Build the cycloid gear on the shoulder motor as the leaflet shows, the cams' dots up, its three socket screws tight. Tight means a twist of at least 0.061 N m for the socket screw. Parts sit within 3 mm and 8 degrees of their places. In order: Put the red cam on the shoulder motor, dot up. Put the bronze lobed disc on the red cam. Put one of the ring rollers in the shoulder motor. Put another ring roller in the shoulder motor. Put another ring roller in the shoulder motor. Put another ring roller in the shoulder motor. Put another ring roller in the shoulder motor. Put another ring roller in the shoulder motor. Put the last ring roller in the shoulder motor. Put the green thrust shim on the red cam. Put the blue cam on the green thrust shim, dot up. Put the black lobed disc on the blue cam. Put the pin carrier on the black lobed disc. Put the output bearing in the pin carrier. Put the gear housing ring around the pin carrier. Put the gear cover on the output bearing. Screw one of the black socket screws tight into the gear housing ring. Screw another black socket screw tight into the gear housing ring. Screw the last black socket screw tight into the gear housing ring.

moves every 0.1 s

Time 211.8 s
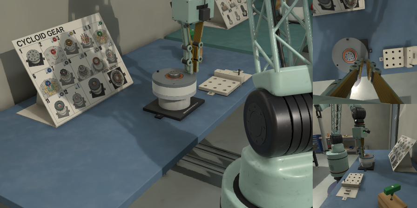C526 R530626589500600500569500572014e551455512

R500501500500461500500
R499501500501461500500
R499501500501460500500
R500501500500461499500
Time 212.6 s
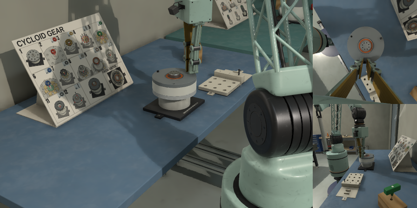C526 R531626589500600500456500590014e551455512

R500501500500461500500
R500501500500461500500
R500500500500461500500
R500500499500461500500
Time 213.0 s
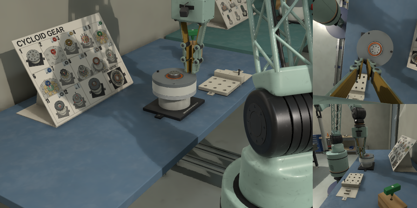C526 R530626589500600500413500549014e551455512

R500500500500461500500
R500500500500461500500
R500500500500469500486
R500500500500485500500
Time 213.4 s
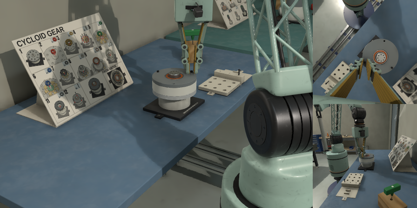C526 R530626589500600500400500495014e551455512

R500500500500496500500
R500500500
hold
hold
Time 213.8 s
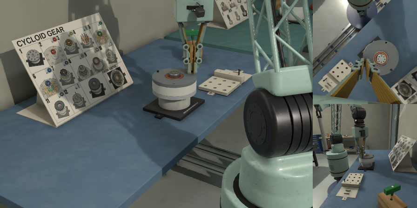C526 R531626589500600500400500492007e551455512

R500500500500508500500
R500500500500524500500
R500500500500535500500
R500500500500539500500
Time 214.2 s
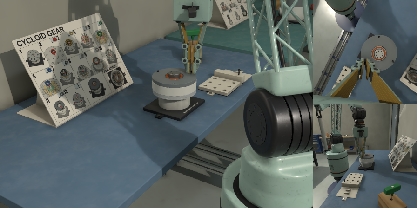C526 R531626589500600500405500530007e551455512

R500500500500539500500
R500500500500539500500
R500500500500539500500
R500500500500539500500
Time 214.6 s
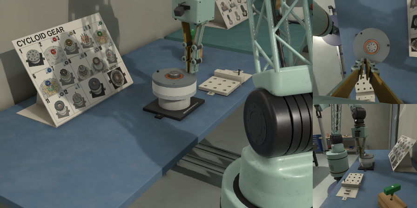C526 R531626589500600500439500580007e551455512

R500500500500539500500
R500500500500539500500
R500500500500539500500
R500500500500539500500
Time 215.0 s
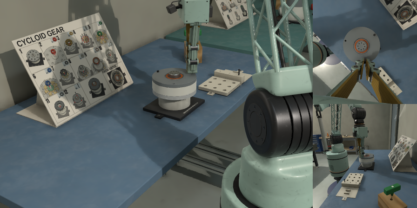C526 R531626589500600500495500600007e551455512

R500500500500539500500
R500500500500539500500
R500500500500539500500
R500500500500538500500
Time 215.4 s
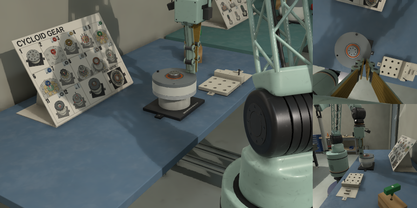C526 R531626589500600500553500585007e551455512

R500500500500539500500
R500500500500539500500
R500500500500539500500
R500500500500539500500
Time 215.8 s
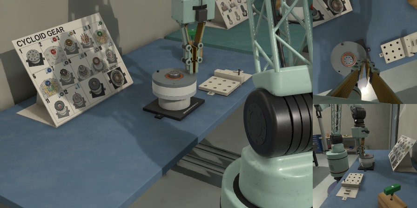C526 R531626589500600500592500540007e551455512

R500500500500539500500
R500500500500539500500
R500500500500539501500
R500500500500539501500
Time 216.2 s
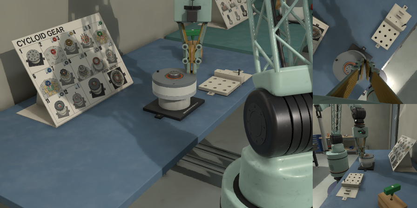C526 R531626589500600500598500480007e551455512

R500500500500539500500
R500500500500539499500
R500500500500539500500
R500500500500539501500
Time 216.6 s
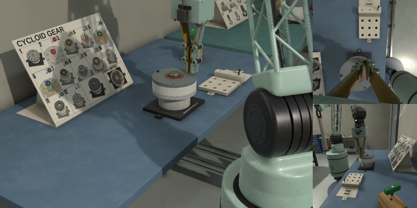C526 R531626589500600500570500428007e550455512

R500500500500539501500
R500500500500539500500
R500500500500539500500
R500500500500539500500
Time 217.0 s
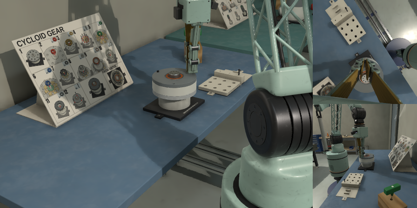C526 R531626589500600500516500401007e551455512

R500500500500539500500
R500500500500539500500
R500500500500539500500
R500500500500539500500
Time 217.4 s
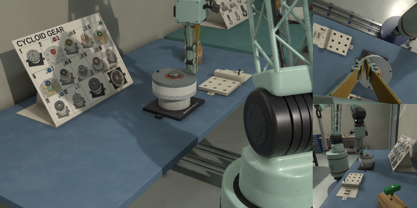C526 R531626589500600500457500410007e551455512

R500500500500539500500
R500500500500539500500
R500500500500539500500
R500500500500534500500
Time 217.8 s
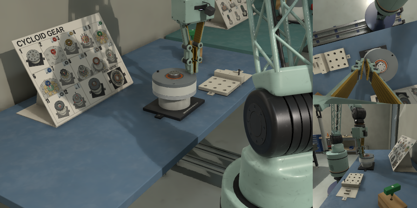C526 R531626589500600500414500449007e551455512

R500500500501519500500
hold
hold
R500500501499499500510
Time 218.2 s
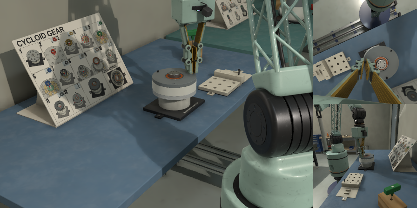C526 R531626589500600500409500458007e551455511

R500500500499500500507
R500500500500500500500
hold
hold
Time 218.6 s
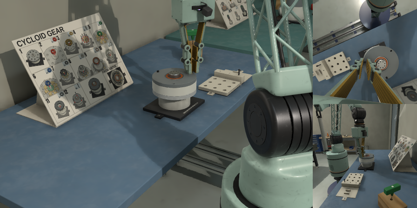C526 R531626589500600500409500458014e551455512

R500501500500488500500
R500501500500472500500
R500501500500463500500
R500501500500460500500
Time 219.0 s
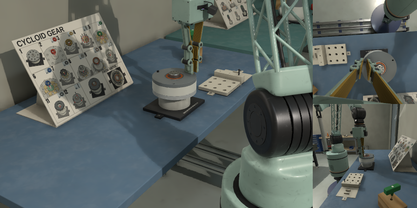C526 R530626589500600500435500424014e551455512

R500501500500460500500
R500501500500460500500
R500501500500461500500
R500501500500461500500
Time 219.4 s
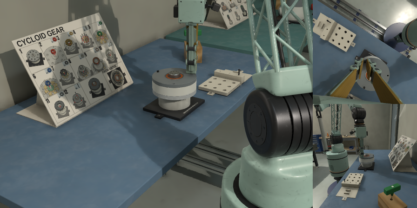C526 R530626589500600500490500401014e551455512

R500501500500461500500
R500501500500461500500
R500501500500461500500
R500501500500461500500
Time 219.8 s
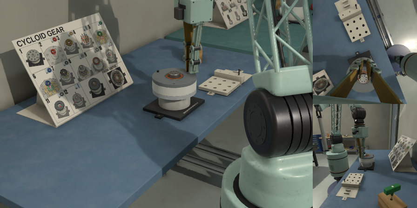C526 R530626589500600500548500412014e551455512

R500501500500460500500
R500501500500461500500
R500501500500461500500
R500501500500461500500
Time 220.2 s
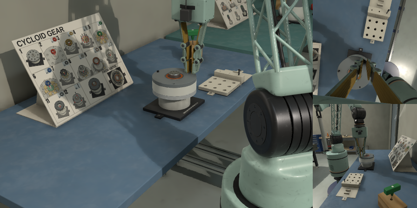C526 R531626589500600500590500456014e551455512

R500501500500461500500
R500501500500461500500
R500501500500461500500
R500501500500461500500
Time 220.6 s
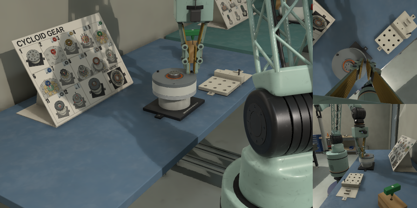C526 R530626589500600500599500515014e551455512

R500501500500461500500
R500501500500461500500
R500501500500461500500
R500501500500461500500
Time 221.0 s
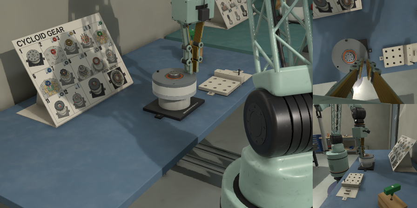C526 R530626589500600500573500568014e551455512

R501501500500461500500
R501501500500461500500
R500501500500461500500
R499501500500461500500
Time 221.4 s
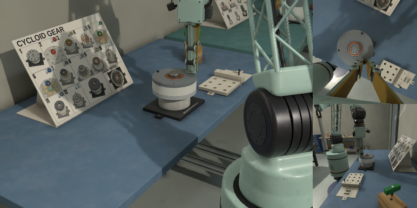C526 R531626589500600500521501598014e551455512

R499501500501461500500
R500501499501461500500
R500501499500460499500
R500501501500460500500
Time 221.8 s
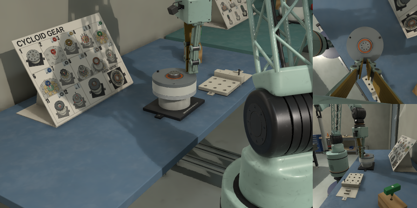C526 R530626589500600500461500592014e551455512

R500501501500461500500
R500500500500462500500
R499500500500461500500
R500500500500461500500
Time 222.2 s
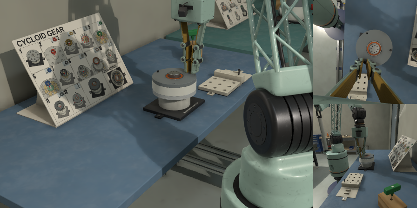C526 R530626589500600500416500554014e551455512

R500500500500461500500
R500500500500461500500
R500500500500461500500
R500500500500470500486
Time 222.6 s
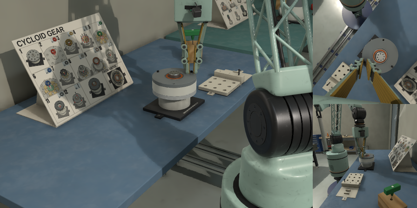C526 R530626589500600500400500498014e550455512

R500500500500487500500
hold
hold
R500500500
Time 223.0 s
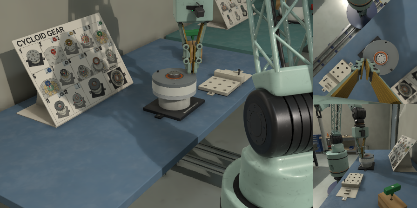C526 R531626589501600500400500492006e550455512

R500500500500500501500
R500500500500509501500
R500500500500525500500
R500500500500536499500
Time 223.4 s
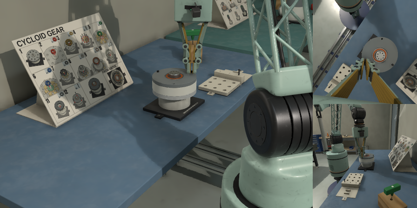C526 R531626589500600500402500517006e551455512

R500500500500539499500
R500500500500539501500
R500501500500539501500
R500501500500539500500
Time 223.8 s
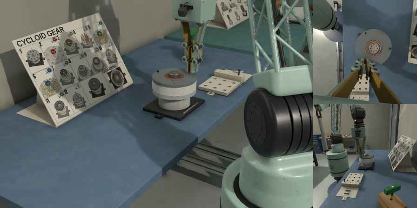C526 R531626589499600500429500571006e551455512

R499501500500539499500
R499501500500539500500
R499501500500538501500
R499501500500539500500
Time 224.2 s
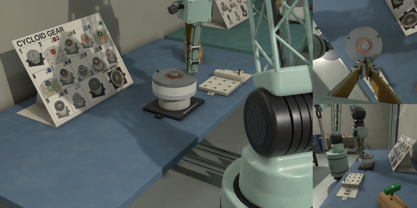C526 R531626589500600500481500598006e551455512

R499501500500539500500
R499501500500539500500
R500501500500539501500
R499501500500539501500
